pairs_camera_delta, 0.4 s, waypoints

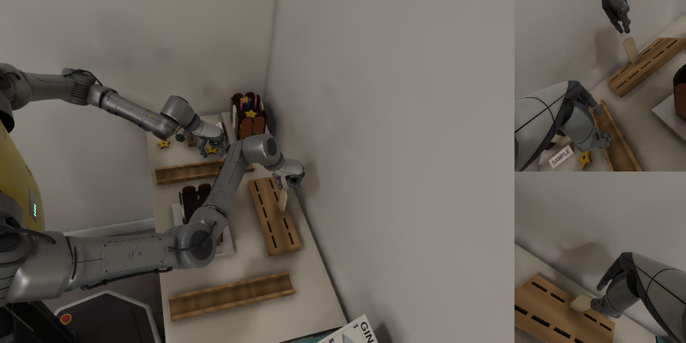R 95 43 1202, -8 66 75, 97 -14 22, 9, tips 16 33 134, 16 69 136, 7 47 80, -11 43 71. L -160 -62 1328, -5 65 76, -98 9 -15, 25, tips 14 -22 134, 17 -79 135, 7 -47 80, -11 -43 71. Base. Camera 1105, 8 -65 -75

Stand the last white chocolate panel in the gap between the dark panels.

R: position x=+1 y=+1 z=+1 rotation rx=+0.3 ry=+0.2 rz=-0.1 grip=-1 thumb thumb_x=+0 thumb_y=+0 thumb_z=+0 index index_x=+0 index_y=+0 index_z=+0 middle middle_x=+0 middle_y=+0 middle_z=+0 ring ring_x=+0 ring_y=+0 ring_z=+0 | L: position x=-23 y=-51 z=+152 rotation rx=-0.7 ry=+2.0 rz=+4.4 grip=-1 thumb thumb_x=+1 thumb_y=-1 thumb_z=+0 index index_x=+0 index_y=+0 index_z=+0 middle middle_x=+0 middle_y=+0 middle_z=-1 ring ring_x=+0 ring_y=+0 ring_z=+0 | base forward=+0 left=+0 turn_left=+0.0
